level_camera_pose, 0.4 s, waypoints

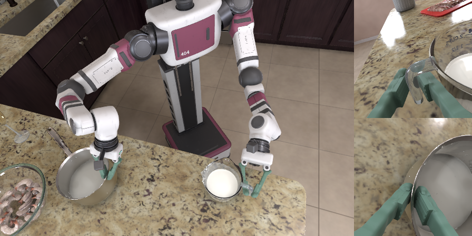R -311 656 268, -24 88 -40, -95 -15 26, 2. L 129 675 198, -31 27 -91, -95 1 32, 5. Camera 739, -10 81 58, 99 13 0
R422664317476588460405485526002 L532669300469527409405501532005

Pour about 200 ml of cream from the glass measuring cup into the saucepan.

R419664316473588462406484531000 L532668300468526409405500533000
